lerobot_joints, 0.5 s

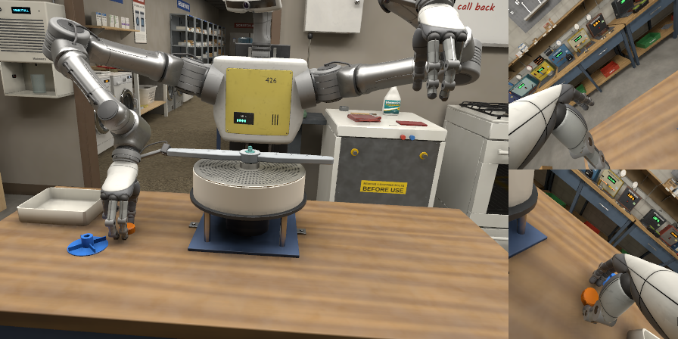R joints 94 72 -109 111 -125 45 -101, 602 -273 836, 0 0 -100, 100 0 0, 48, tips 14 25 133, 25 87 135, 7 91 134, -11 44 69. L joints 84 74 -49 105 80 -89 49, 671 325 1186, 0 0 -100, -100 0 0, 104, tips 9 10 133, 26 -112 135, 6 -113 135, -11 -44 71. Torso joints 631. Base. Camera 1382 57 1245, -95 -5 -31, -6 100 4
{"right_j1.pos": 94.4, "right_j2.pos": 71.9, "right_j3.pos": -108.8, "right_j4.pos": 110.9, "right_j5.pos": -125.0, "right_j6.pos": 44.7, "right_j7.pos": -100.9, "right_grip.pos": 46, "right_thumb_x.pos": 14.5, "right_thumb_y.pos": 25.0, "right_thumb_z.pos": 133.1, "right_index_x.pos": 25.1, "right_index_y.pos": 87.2, "right_index_z.pos": 135.4, "right_middle_x.pos": 6.6, "right_middle_y.pos": 90.7, "right_middle_z.pos": 134.2, "right_ring_x.pos": -10.8, "right_ring_y.pos": 43.7, "right_ring_z.pos": 68.8, "left_j1.pos": 84.3, "left_j2.pos": 74.1, "left_j3.pos": -48.6, "left_j4.pos": 104.9, "left_j5.pos": 79.5, "left_j6.pos": -89.2, "left_j7.pos": 49.2, "left_grip.pos": 100, "left_thumb_x.pos": 8.7, "left_thumb_y.pos": 10.1, "left_thumb_z.pos": 133.0, "left_index_x.pos": 25.8, "left_index_y.pos": -112.4, "left_index_z.pos": 134.9, "left_middle_x.pos": 6.5, "left_middle_y.pos": -112.6, "left_middle_z.pos": 135.3, "left_ring_x.pos": -10.6, "left_ring_y.pos": -43.5, "left_ring_z.pos": 71.3, "t1.pos": 630.8, "forward.pos": 0.0, "left.pos": 0.0, "turn_left.pos": 0.0}

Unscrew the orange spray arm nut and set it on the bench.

{"right_j1.pos": 95.4, "right_j2.pos": 72.4, "right_j3.pos": -108.8, "right_j4.pos": 111.1, "right_j5.pos": -123.6, "right_j6.pos": 45.0, "right_j7.pos": -102.1, "right_grip.pos": 69, "right_thumb_x.pos": 11.7, "right_thumb_y.pos": 7.1, "right_thumb_z.pos": 133.6, "right_index_x.pos": 25.8, "right_index_y.pos": 96.2, "right_index_z.pos": 135.2, "right_middle_x.pos": 6.7, "right_middle_y.pos": 91.5, "right_middle_z.pos": 135.1, "right_ring_x.pos": -10.8, "right_ring_y.pos": 43.7, "right_ring_z.pos": 71.3, "left_j1.pos": 84.3, "left_j2.pos": 74.1, "left_j3.pos": -48.6, "left_j4.pos": 104.9, "left_j5.pos": 79.5, "left_j6.pos": -89.2, "left_j7.pos": 49.2, "left_grip.pos": 100, "left_thumb_x.pos": 8.8, "left_thumb_y.pos": 10.0, "left_thumb_z.pos": 133.1, "left_index_x.pos": 25.9, "left_index_y.pos": -112.4, "left_index_z.pos": 134.8, "left_middle_x.pos": 6.5, "left_middle_y.pos": -112.6, "left_middle_z.pos": 135.3, "left_ring_x.pos": -10.9, "left_ring_y.pos": -43.9, "left_ring_z.pos": 71.6, "t1.pos": 630.8, "forward.pos": -0.1, "left.pos": 0.0, "turn_left.pos": 0.0}
